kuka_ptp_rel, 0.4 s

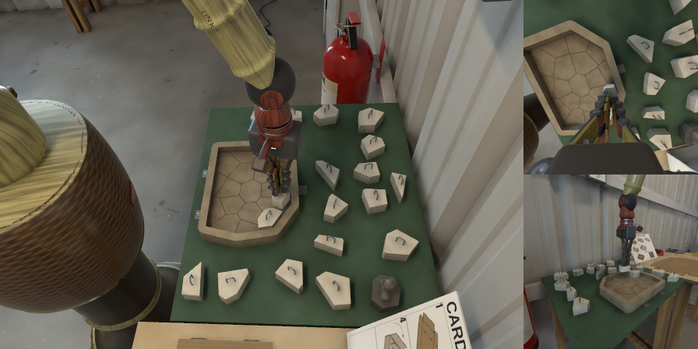R joints 10 23 36 98 0 22 -70, 528 -91 99, 1 0 -100, 86 -52 0, 3. Torso joints 418. Base. Camera 436 -567 780, 7 60 -80, 97 -23 -9

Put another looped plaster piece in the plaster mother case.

PTP_REL {A1 0.04, A2 0.46, A3 0.16, A4 -0.27, A5 -0.04, A6 -0.32, A7 -0.26}
GRIP(0.0)
